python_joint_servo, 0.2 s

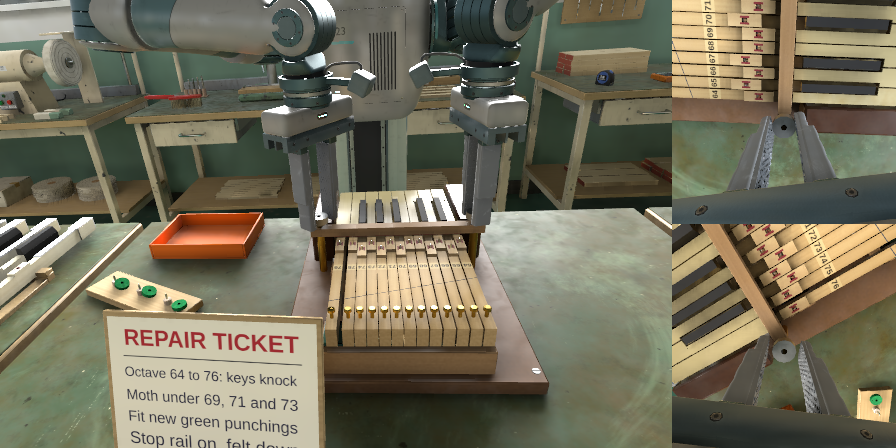R joints 100 24 -99 97 -81 84 -159, 609 -76 96, 0 0 -100, 78 -63 0, 35. L joints 119 26 -128 100 -66 64 160, 612 153 97, 0 0 -100, -99 -17 0, 26. Torso joints 641. Camera 1178 0 372, -89 -8 -45, -6 100 -7
right.servo_j([1.751, 0.419, -1.724, 1.691, -1.418, 1.473, -2.783])
right.gripper.move(0.035)
left.servo_j([2.084, 0.451, -2.238, 1.750, -1.152, 1.108, 2.788])
left.gripper.move(0.026)
torso.move(0.641)

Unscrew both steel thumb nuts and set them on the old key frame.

right.servo_j([1.751, 0.419, -1.725, 1.691, -1.418, 1.472, -2.781])
right.gripper.move(0.040)
left.servo_j([2.085, 0.452, -2.238, 1.753, -1.152, 1.109, 2.789])
left.gripper.move(0.036)
